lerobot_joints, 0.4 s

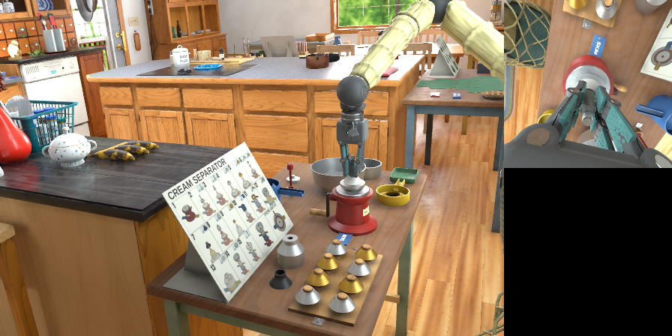R joints 130 30 54 122 -65 -64 -18, 588 -51 184, -1 0 -100, 100 4 -1, 18. Torso joints 527. Base. Camera 206 1205 668, 47 -82 -34, -88 -48 -7
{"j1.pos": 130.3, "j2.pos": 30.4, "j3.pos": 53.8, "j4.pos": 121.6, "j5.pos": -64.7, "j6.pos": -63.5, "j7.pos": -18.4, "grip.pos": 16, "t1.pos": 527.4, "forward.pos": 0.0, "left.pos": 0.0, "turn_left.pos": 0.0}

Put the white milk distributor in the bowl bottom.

{"j1.pos": 130.2, "j2.pos": 30.4, "j3.pos": 53.6, "j4.pos": 121.7, "j5.pos": -64.9, "j6.pos": -63.2, "j7.pos": -18.3, "grip.pos": 8, "t1.pos": 526.6, "forward.pos": 0.0, "left.pos": 0.0, "turn_left.pos": 0.0}
